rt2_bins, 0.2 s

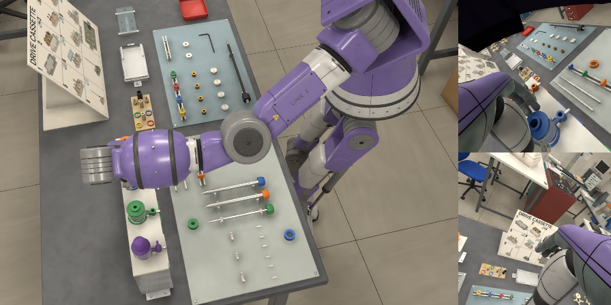R 356 2 479, 0 0 -100, 100 0 0, 96, tips 15 -12 123, 21 106 124, 4 106 125, -13 107 122. L 494 351 156, 0 1 -100, -11 99 1, 49, tips 15 -15 124, 24 -79 125, 6 -79 125, -10 -40 65. Base. Camera 191 944 1141, 6 -57 -82, -99 -11 0

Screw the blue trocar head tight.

0 128 128 128 128 128 128 0 128 128 128 128 128 128 128 128 128 128 128 128 128 128 128 129 128 199 125 128 128 128 128 128 128 128 128 128 128 128 128 128 128 128
